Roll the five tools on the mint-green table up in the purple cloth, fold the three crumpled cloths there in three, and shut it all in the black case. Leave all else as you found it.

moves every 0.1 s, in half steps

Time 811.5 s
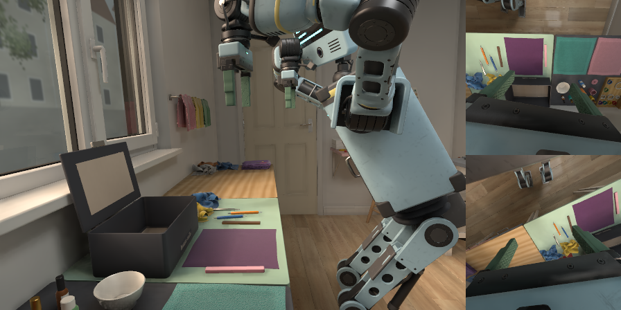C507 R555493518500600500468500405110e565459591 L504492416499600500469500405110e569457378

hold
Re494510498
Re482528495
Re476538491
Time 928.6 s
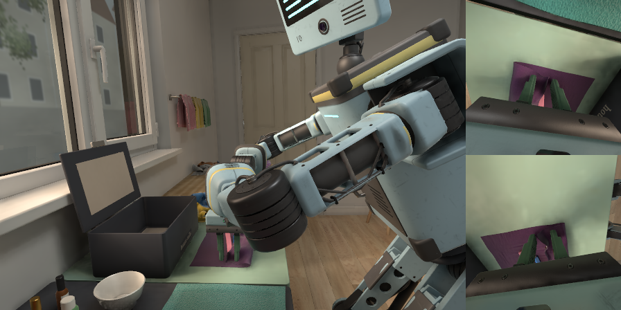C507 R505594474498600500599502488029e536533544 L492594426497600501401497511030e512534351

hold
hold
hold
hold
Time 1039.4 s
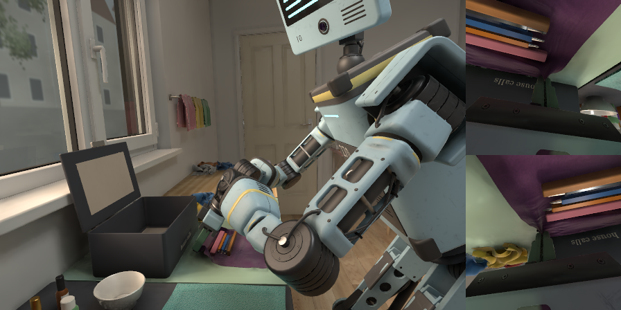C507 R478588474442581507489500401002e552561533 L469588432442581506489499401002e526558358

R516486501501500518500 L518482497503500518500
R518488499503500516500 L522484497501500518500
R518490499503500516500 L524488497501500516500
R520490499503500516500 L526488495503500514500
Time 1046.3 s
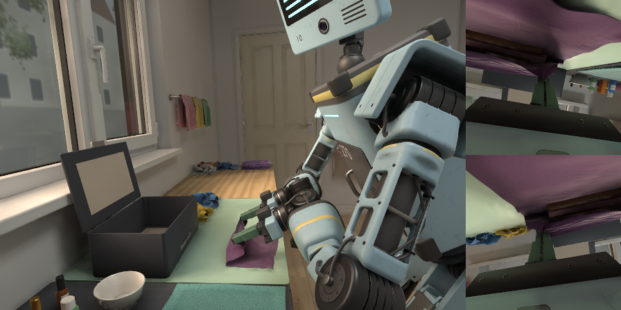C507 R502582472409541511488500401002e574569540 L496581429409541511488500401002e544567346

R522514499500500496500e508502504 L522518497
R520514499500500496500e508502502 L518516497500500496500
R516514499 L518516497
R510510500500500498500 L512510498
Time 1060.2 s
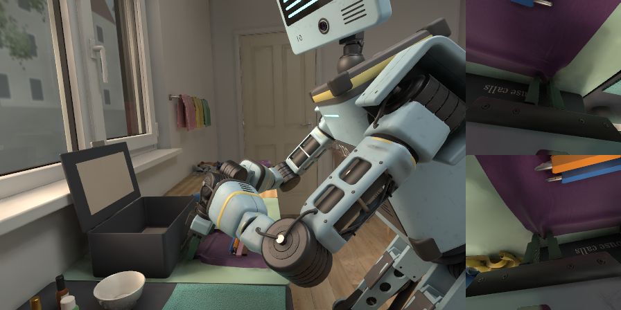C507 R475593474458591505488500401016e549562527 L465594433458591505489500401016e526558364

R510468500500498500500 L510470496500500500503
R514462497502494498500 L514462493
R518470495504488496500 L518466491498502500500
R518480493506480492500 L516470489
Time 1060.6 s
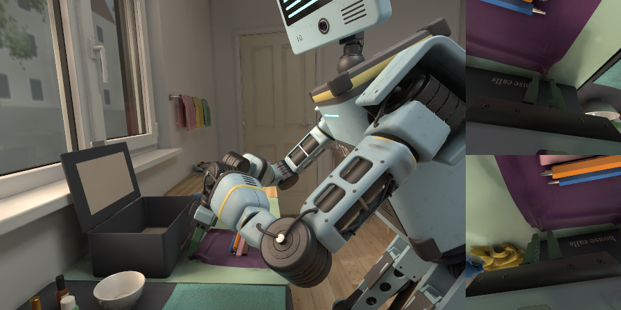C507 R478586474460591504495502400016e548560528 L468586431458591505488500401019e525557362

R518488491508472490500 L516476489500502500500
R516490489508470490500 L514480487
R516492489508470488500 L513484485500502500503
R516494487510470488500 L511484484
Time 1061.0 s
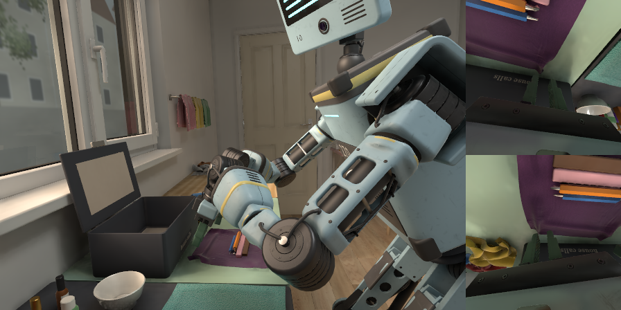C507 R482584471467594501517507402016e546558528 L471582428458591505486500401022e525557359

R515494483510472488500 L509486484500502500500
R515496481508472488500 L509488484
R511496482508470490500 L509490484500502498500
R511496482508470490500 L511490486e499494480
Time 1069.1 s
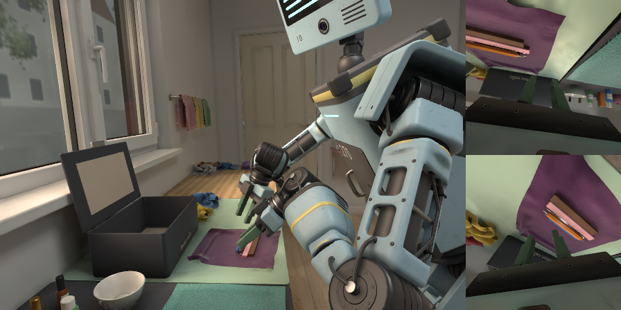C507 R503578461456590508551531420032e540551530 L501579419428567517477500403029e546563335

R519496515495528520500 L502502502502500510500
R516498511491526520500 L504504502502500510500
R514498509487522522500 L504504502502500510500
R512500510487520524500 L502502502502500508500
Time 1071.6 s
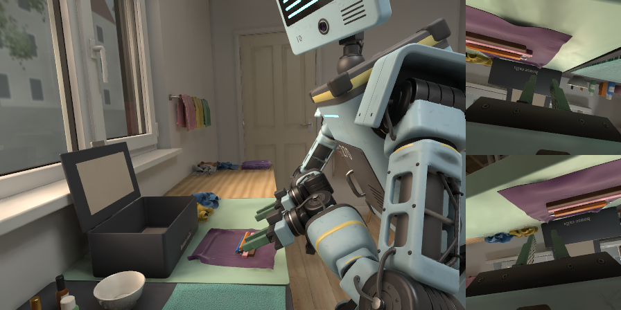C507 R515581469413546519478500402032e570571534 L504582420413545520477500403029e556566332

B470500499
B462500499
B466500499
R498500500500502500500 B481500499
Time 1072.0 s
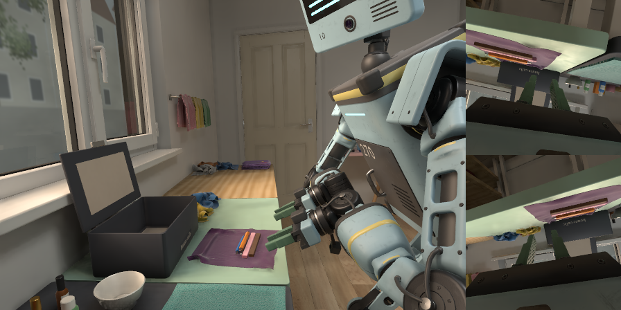C507 R531580468413545520478500402032e584571533 L519581419413545521477500403029e569566331

hold
hold
hold
hold
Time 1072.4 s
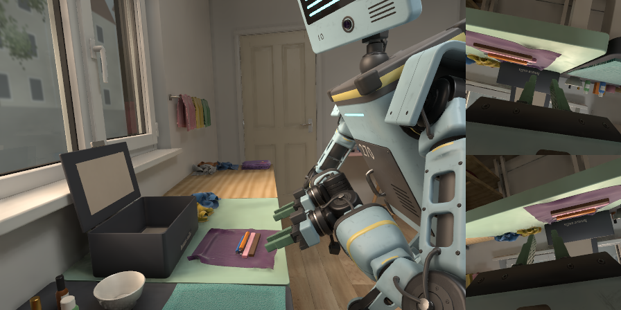C507 R530581468413546521477500403032e585571532 L518581419413545521477500403029e570566331

hold
hold
hold
hold
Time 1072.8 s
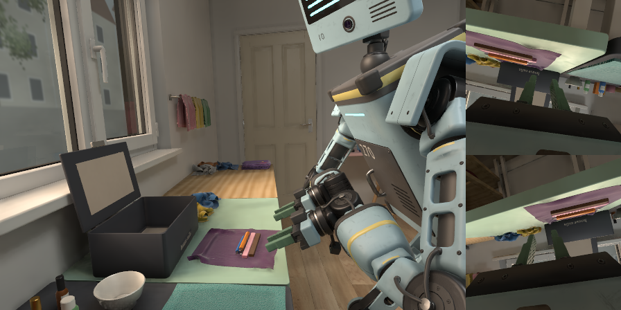C507 R530580468413546521477500403032e585571532 L518581419413545521477500403029e570566331

R500506500 L500506500
R500514500e520508499 L500514500
R500522500e532514499 L500522498
R500528500e528510501 L500528498
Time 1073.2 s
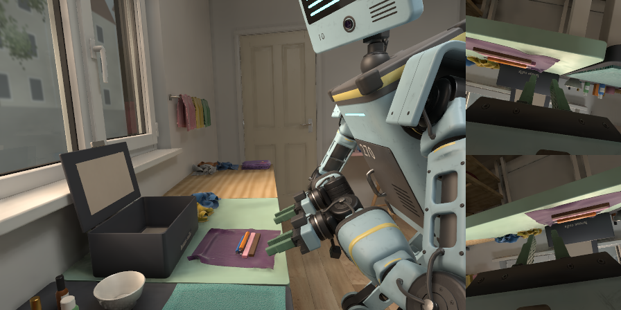C507 R530583468413546521477500403032e588572532 L518584419413545521477500403029e571566330

R500532498e516504503 L500532498500498500500
R500530498e508502504 L500530498
R500524500 L500522500
R500514500500498500500 L500514500
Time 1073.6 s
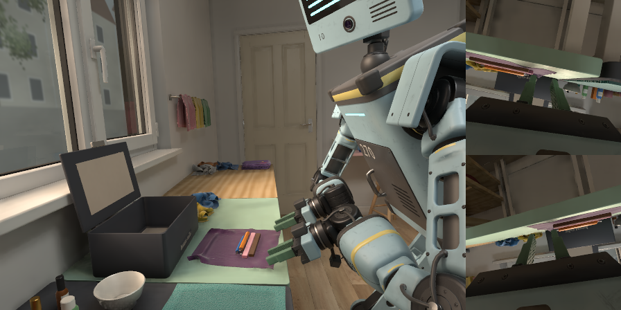C507 R530590468413545520477500403032e591573532 L518590419413545520478500403029e573567330

hold
hold
hold
R500502498 L500502500
R500504500 L500504502
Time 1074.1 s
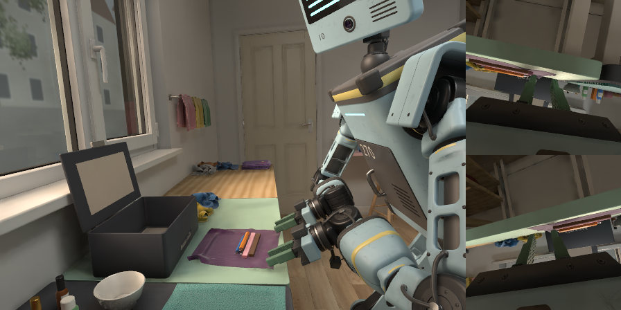C507 R530590468413546520478500403032e591573532 L518591419413545520478500403029e573567330

R500508500 L500506502
R500510500 L500508502
R500510498 L502510502
R500510500 L502510504
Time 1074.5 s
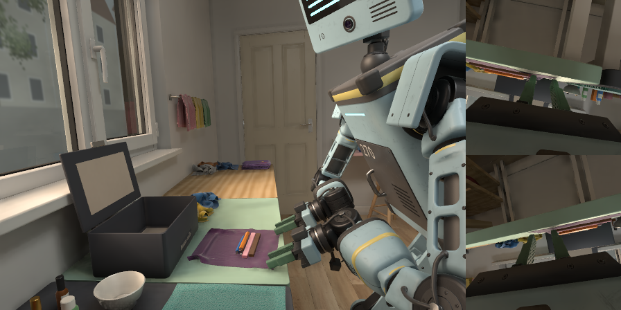C507 R530592468413546520478500403032e591573532 L518593419413545520478500403029e573567331

L500508502
R500504500 L500504502498500498500
R500502500498500500497 L500504500498500498500
R500502500498500500508
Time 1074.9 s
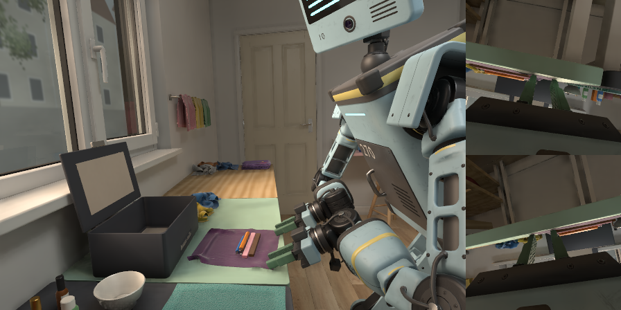C507 R530593468413545520478499403029e592573533 L518593419413545520478500403029e573568331

R500502500500500500500
hold
hold
hold
L500506500
hold
R500504500
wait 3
R500506498500500498494 L500508500500500498495
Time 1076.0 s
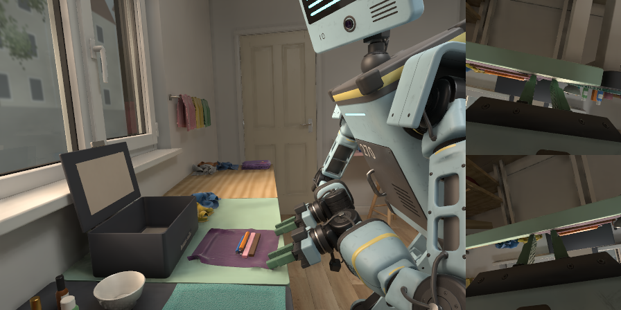C507 R530593468413545520478500403030e592573533 L518593419413545520478500403029e574568331

L500508502
R498504496500500498495 L502506502498500498495
R498504496 L502506504
R498506496500500498494 L500508504500500498494
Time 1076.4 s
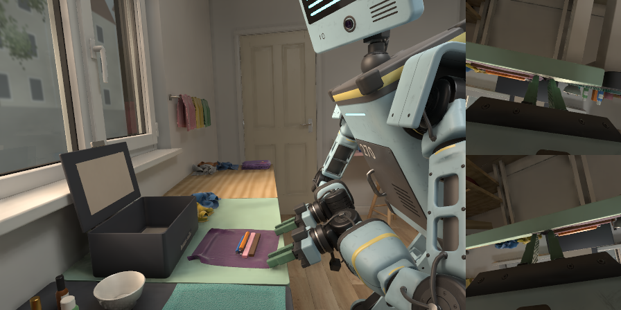C507 R530593467413545520478499403020e592574532 L518593420413545520478500403019e574568332

R500506496 L500508504
R500504496500500498495 L502508504498500498496
R498506494 L502506504
R498506496500500498494 L502508504500500496497
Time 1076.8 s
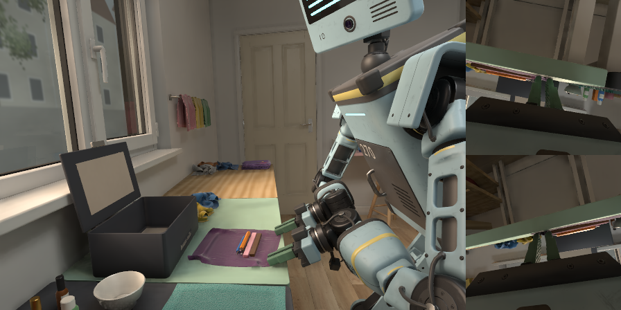C507 R530593466413545520478499403011e592574531 L519593421413544520478500403010e574569333

R500506496 L502508506
R500506496 L502506504500500498495
R498504496 L502508504
L500508502498500498500
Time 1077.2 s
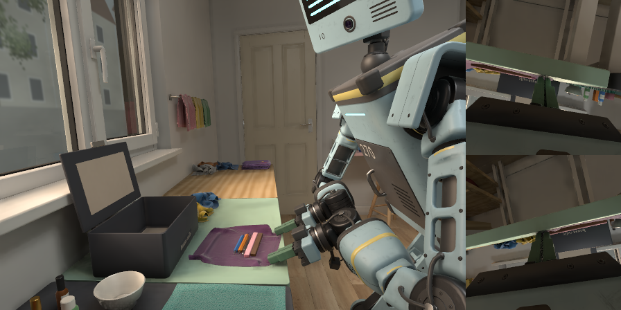C507 R529593465413545520478499403003e591574530 L519593422413544520478500403001e574569334

hold
R500506500 L500506500
hold
R500504500 L500508500
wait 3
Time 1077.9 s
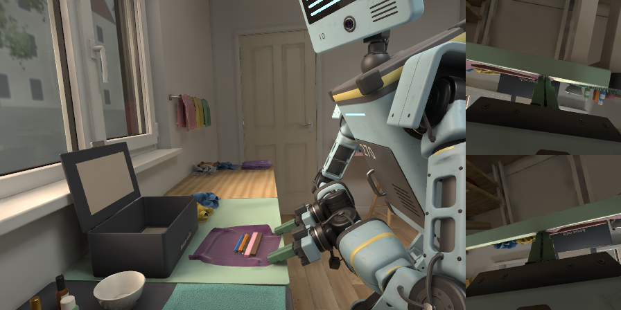C507 R529593465413545520477499403002e591575529 L519593422413545520478500403001e574570334

R498502500500500494500 L500504500498500492500
R498500500497500486500 L500502500497500484500
R496494502497500480495 L498496500495500478500
R494488502495500474500 L498490500495500474500
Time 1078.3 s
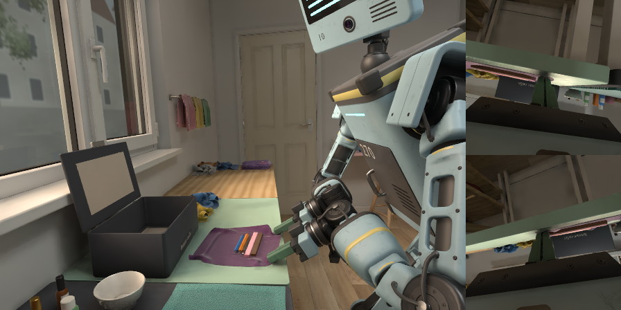C507 R529592465418555519477500403001e591574529 L519593422419555519478500403001e572569335

R494486502495500472500 L498488500493500470500
R494488502495500470500 L496488500493500468500
R494490502493500470500e476496489 L496488500493500470500
R494490500493500468500e474494487 L496490500493500470500e463492521
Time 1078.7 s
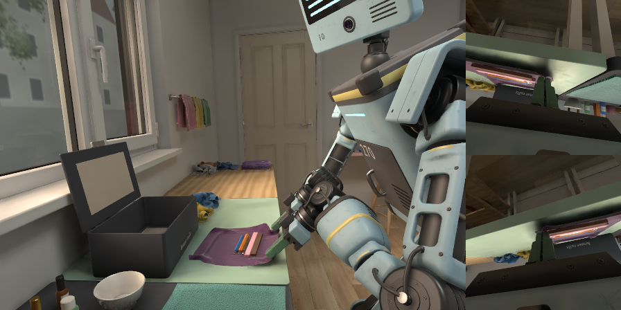C507 R527590465433572515478500402001e587574527 L518590422433573515478500403001e566569339

R492490502495500468500 L494490500493500470500
R492488502493502470500 L492490500493500468500
R492490502493502470500 L492492502493500468500
R492492502495500470500e471494483 L490490502493500470500
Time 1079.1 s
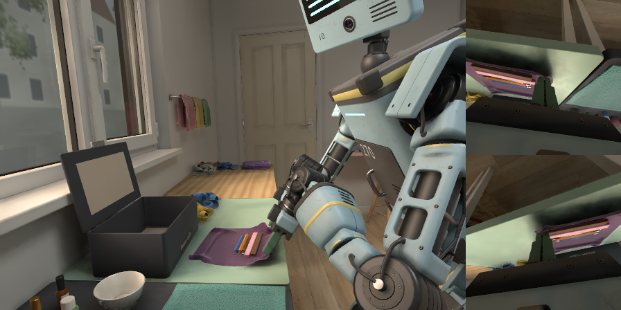C507 R526587465448585512477500403001e582573523 L517588423449585512477500403001e559567344

R490492502495500468500e456478498 L490490502493500470500
R490492502493500468500e435456520 L490492500493500468500
R490494502493500468500e437452524 L488494500493500468500
R492498504493500468500e453462516 L490496502493500470500e461480525
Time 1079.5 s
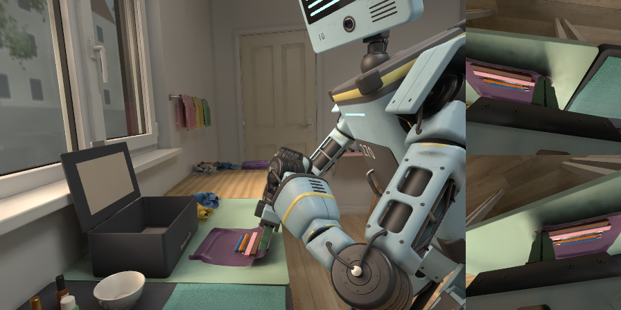C507 R524586466472596507478501403001e570566525 L514586423473596507477501403001e552565351

R490496504493502468500e462470509 L490494502493500470500e453470518
R490496502493500470500e466472505 L490496500491500470500e453466516
R490496502493500470500e470474501 L490498500491500468500e457464516
R490496502493500468500e474476499 L490496502493500468500e461464515
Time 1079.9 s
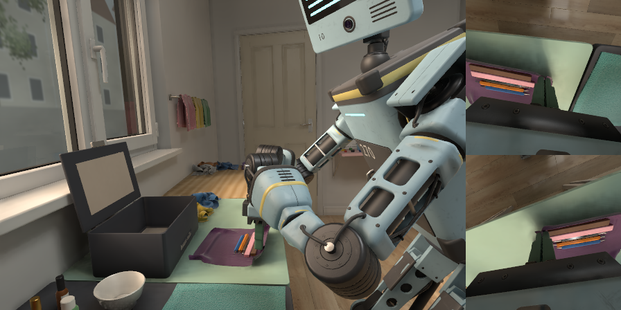C507 R522585466491600503477500403001e563560527 L513586424492600502477500403001e542558355

R490498502493500468500e474476497 L488496502493500470500e463464515
R490498502493500470500e474476497 L488496502493500470500e463464515
R488496502493500470500e474476497 L488496500493500470500e465464517
R488496502493500470500e474474495 L488496500493500470500e469464519
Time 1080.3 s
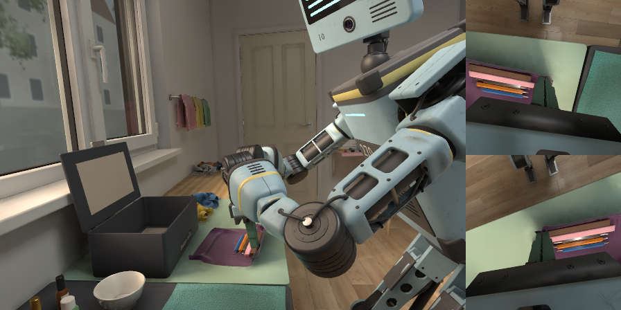C507 R519584467517598496477500403001e557555526 L510585424518598496477500403001e534551359

R490496502495500472500e474472497 L488496502495500472500e471464519
R492498504495500476500e476472501 L490498502495500476500e475466515
R492498502495500482500e482476503 L494498500495498484500e480474511
R494500502498500490500e488482502 L496498500498500490500
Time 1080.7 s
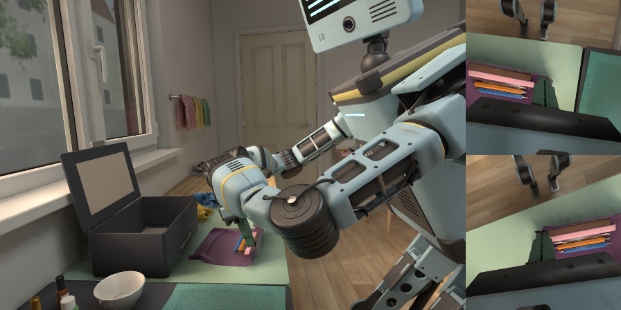C507 R518583467532595493477500403001e552549526 L508584425532594493478500403001e529544362

R498500502500500496500 L498500500500500494500
hold
hold
hold
R498498500500500496500 L496498500498500498500e492486500
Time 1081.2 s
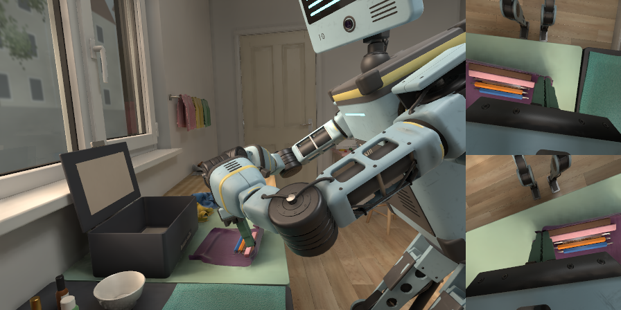C507 R517583468533594493477500403001e552548526 L508584425535594493478501403001e528543363

R496496502498500492500e490486500 L492496500498500494500e486480507
R492494502496500488500e484478501 L490494500498500490500e486478513
R488494504495500486500e484478497 L488494502495500486500e487478521
R488496502497498484500e484480489 L486496503495500484500e485478527
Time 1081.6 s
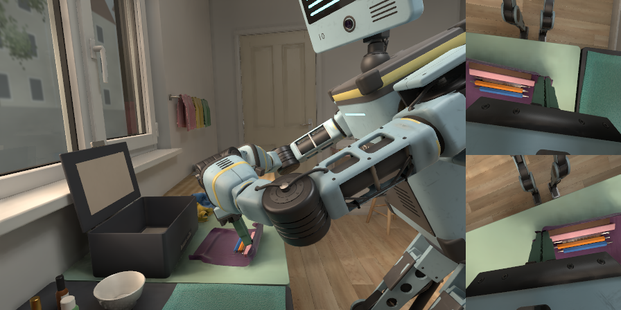C507 R516582468540591491477500403001e549544525 L506583425540591491478500403001e526539366

R486498505497498482500e483482487 L484498503495500484500e487478528
R486502505495500484500e483482487 L484502503495500484500e487480530
R486504505495500486500e485482487 L482504503497500486500e489480532
R484508505497500486500e483482483 L484508503497500486500e491482534
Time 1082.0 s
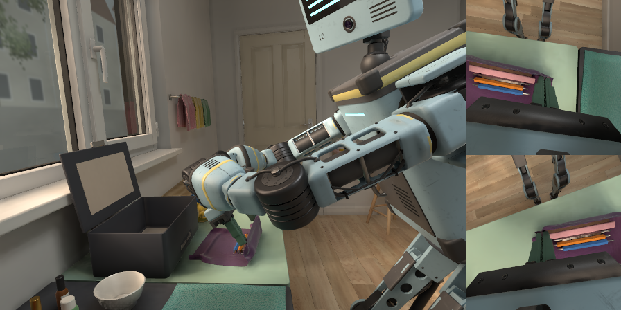C507 R513582469552585488478500403001e545540522 L503583426551585488478500403001e523534373

R484510505497500486500e483484479 L484510503497500486500e493484538
R486512505498500488500e485486479 L484512503496500488500e495486540
R488510504498500490500e487486480 L486510503498500490500e497484538
R490510502498500492500e489488480 L488510502498500492500e497486534
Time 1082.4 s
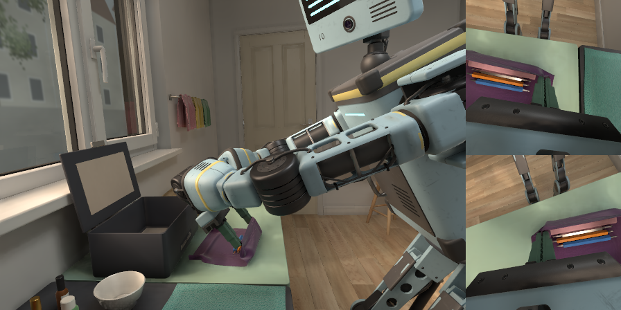C507 R510585469559579486477500403001e542537518 L500585427559579486478500402001e522531381

R490510502500500492500e489488482 L490510500498500494500e499488532
R494510502500500494500e491490486 L494510500e499492524
R494506502e494490494 L494504500500500498500e501492516
L498502500
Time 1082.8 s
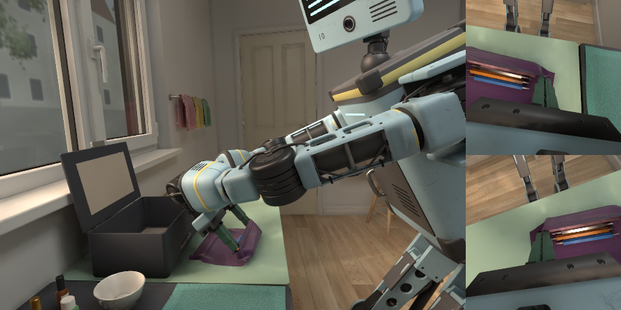C507 R508586470563577485477500403001e541535515 L498587427562577486478500402001e522529387

hold
hold
hold
R500502502 L498502500
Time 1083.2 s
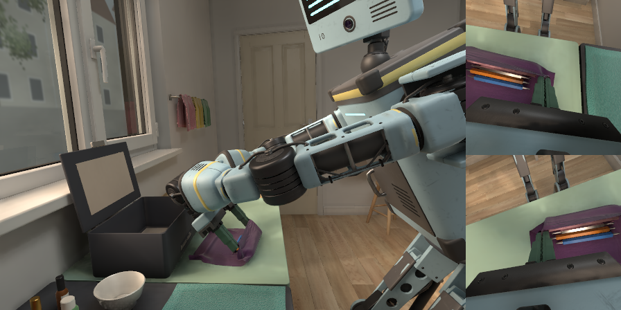C507 R508586470562577485477500403001e540535515 L498587427562577486478500402001e522529387

R498504502e498494502 L496506500500502502500
R496508502500498502500e496490502 L496508500500502504500
R494510502500498504500e498492502 L496510500500500504500
R494510502502500506500e500496504 L494510500500500504500
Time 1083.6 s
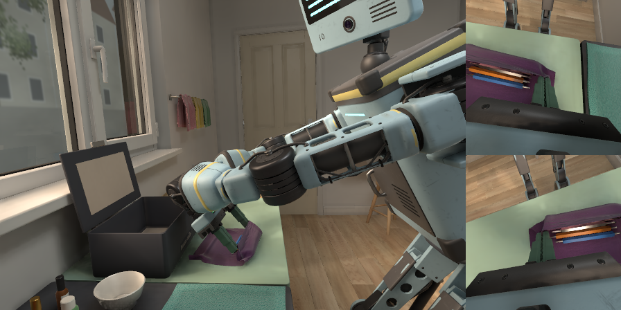C507 R507588470562577486478500402001e540533515 L497588427561578486477500403001e522529387

R496510502502500506500 L494510500502500504500
R496508502 L496508500502502504500
L498506498
R500502500
